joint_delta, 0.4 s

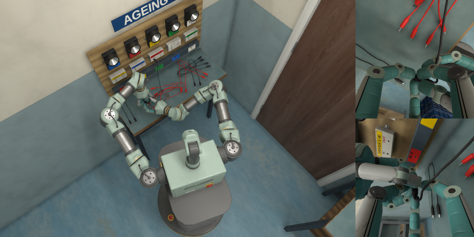R joints 95 15 -118 115 5 -66 -35, 560 122 936, 72 67 -17, -26 4 -96, 24, tips 0 -19 147, 19 10 146, -17 10 147. L joints 108 22 -108 76 -103 101 -81, 580 135 927, 0 0 -100, -18 -98 0, 8, tips 0 13 132, 10 -2 131, -12 -7 133. Torso joints 261. Base. Camera -287 135 2298, 44 -11 -89, -31 -95 -3

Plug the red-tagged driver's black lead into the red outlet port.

R506529492564508457506498t500500500i498499500m500500500 L499501500502499498502492t500497498i495497498m507506495 T502 B500500500
